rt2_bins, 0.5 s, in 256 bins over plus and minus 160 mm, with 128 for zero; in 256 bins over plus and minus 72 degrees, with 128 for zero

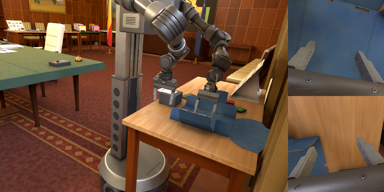R 292 -172 99, -5 3 -100, -98 -19 4, 80. L 476 -39 40, 4 -38 -93, -99 -11 1, 80. Base. Camera 781 -1012 469, -55 76 -35, 79 61 7

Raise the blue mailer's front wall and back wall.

0 127 131 103 126 129 124 69 128 126 112 128 128 128 68 128 128 128
